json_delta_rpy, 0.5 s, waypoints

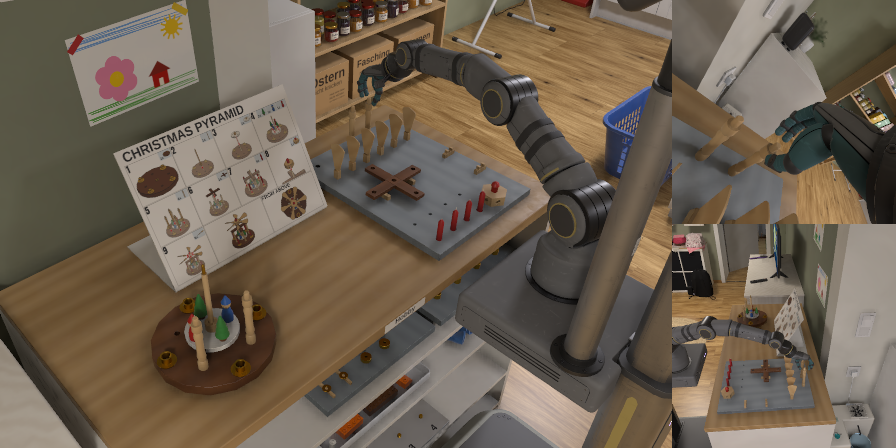R 730 -144 147, 17 -3 -98, 97 -16 17, 29, tips 13 18 104, 20 60 105, 5 60 105. Base. Camera -308 984 971, 56 -54 -63, -69 -72 1

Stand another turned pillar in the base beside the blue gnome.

{"arm": {"position": {"x": 0.1, "y": -0.2, "z": -18.8}, "rotation": {"roll": 0.0, "pitch": -0.1, "yaw": 0.0}, "grip": 0.32, "thumb": {"thumb_x": 0.0, "thumb_y": 3.0, "thumb_z": 0.0}, "index": {"index_x": 0.0, "index_y": -3.0, "index_z": 0.0}, "middle": {"middle_x": 0.0, "middle_y": -3.0, "middle_z": 0.0}}, "base": {"forward": 0.0, "left": -0.1, "turn_left": 0.0}}
